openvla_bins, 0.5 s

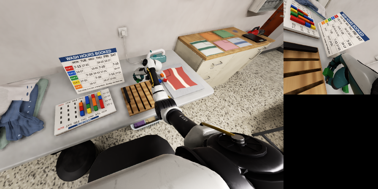R -30 -127 816, -10 47 87, -94 -34 8, 19, tips 15 29 124, 24 63 125, 6 63 125, -10 43 56, -22 41 51. Base. Head -17 52. Camera 1419, 1 -58 -81

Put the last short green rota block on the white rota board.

112 124 131 141 123 118 12 128 128 128 128 128 128 128 128 128 128 128 128 128 128 128 128 128 128 128 128
